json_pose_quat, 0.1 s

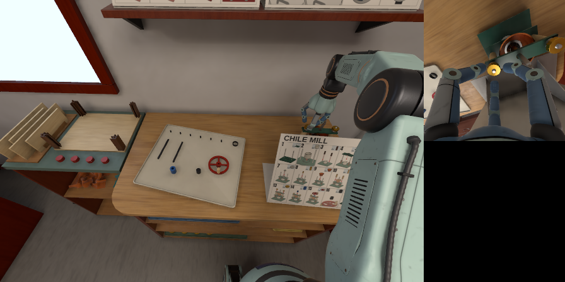R 591 -187 185, 1 -4 -100, -82 -58 2, 36, tips 0 -26 146, 23 13 147, -22 13 147. Base. Camera 46 214 701, 63 3 -77, 5 -100 0
{"arm": {"position": [0.591, -0.187, 0.185], "rotation": [0.015, 0.888, -0.459, 0.011], "gripper": 0.036, "thumb": [0.000, -0.026, 0.146], "index": [0.023, 0.013, 0.147], "middle": [-0.022, 0.013, 0.147]}, "base": [0.000, 0.000, 0.000]}

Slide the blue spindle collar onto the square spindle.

{"arm": {"position": [0.591, -0.187, 0.192], "rotation": [0.015, 0.888, -0.459, 0.010], "index": [0.023, 0.014, 0.146], "middle": [-0.022, 0.014, 0.147]}}
